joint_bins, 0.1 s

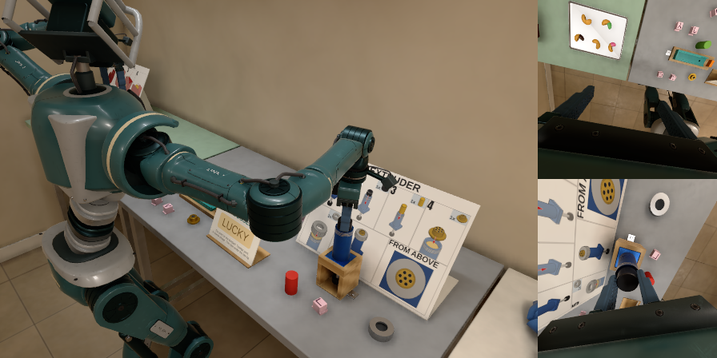R joints 109 86 -106 99 -89 93 -106, 383 -491 1007, -1 0 -100, -87 -49 1, 34. L joints 35 118 -6 125 127 -101 28, 252 382 1181, 0 0 -100, 0 -100 0, 110. Torso joints 419. Base. Camera -285 -893 1546, 62 62 -49, 71 -70 1

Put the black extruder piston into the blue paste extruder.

127 128 128 128 128 126 128 71 128 128 128 128 128 128 128 255 128 128 128 128
